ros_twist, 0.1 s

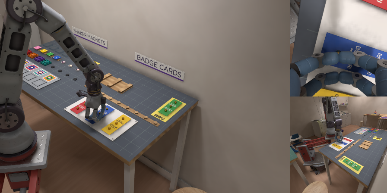R 422 -340 820, 1 0 -100, 88 -48 1, 0, tips 18 -6 130, 18 7 130, -18 6 132, -18 -6 132. Base. Camera -576 -355 1657, 80 -17 -58, -18 -98 5

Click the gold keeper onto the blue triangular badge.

twist: {linear: {x: 0.000, y: 0.000, z: -0.039}, angular: {x: 0.00, y: 0.00, z: 0.00}}
gripper: {position: 0.000}
thumb: {thumb_x: 0.000, thumb_y: 0.083, thumb_z: -0.067}
index: {index_x: 0.000, index_y: -0.108, index_z: -0.107}
middle: {middle_x: 0.000, middle_y: -0.108, middle_z: -0.122}
ring: {ring_x: 0.000, ring_y: 0.108, ring_z: -0.121}
cmd_vel: {linear: {x: 0.000, y: 0.000}, angular: {z: 0.00}}
